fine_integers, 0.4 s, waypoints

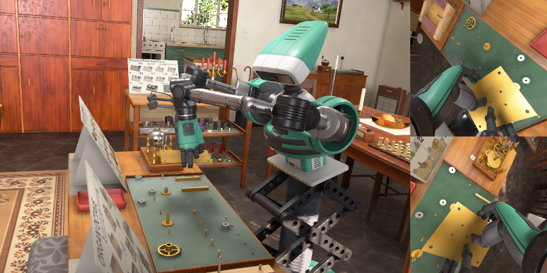R 523 -19 170, 3 54 -84, -34 -78 -52, 36, tips 15 21 124, 24 72 125, 6 72 125, -10 41 66, -21 40 59. L 547 56 170, -30 -45 -84, -19 -84 52, 36, tips 15 -22 124, 24 -72 125, 7 -72 125, -10 -40 67, -21 -39 60. Base. Camera 1067 1163 595, -45 -85 -27, -89 45 8
52275,-1935,17007,-25279,4511,924,3638,1505,2100,12450,2376,7243,12535,599,7233,12504,-967,4062,6561,-2106,3957,5913,54664,5575,17044,25820,-3598,-3263,3571,1543,-2161,12443,2432,-7226,12542,670,-7238,12538,-984,-4043,6652,-2142,-3888,5997,0,0,0

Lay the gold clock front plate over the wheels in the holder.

51130,-2943,17120,-24370,8142,-128,3508,1498,2105,12448,2289,7058,12554,584,7147,12462,-969,4062,6561,-2170,3958,5859,55517,3578,17148,25289,-7368,-4202,3410,1535,-2148,12442,2419,-7055,12527,590,-7052,12496,-1064,-4047,6600,-2119,-3890,6010,2,2,1
